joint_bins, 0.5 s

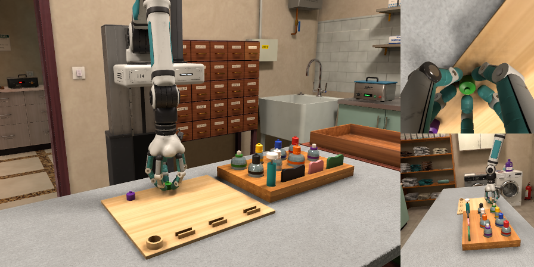R joints 10 51 112 -1 17 0, 509 -80 27, 0 0 -100, 99 -16 0, 32, tips 0 -24 147, 23 -7 147, 14 19 146, -15 20 146, -23 -7 147. Torso joints 857. Base. Camera 1358 -375 382, -88 42 -23, 43 90 -1

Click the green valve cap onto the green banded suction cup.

128 128 128 128 128 128 36 128 132 128 123 130 128 125 125 128 130 125 128 132 130 128 128 128 128 128
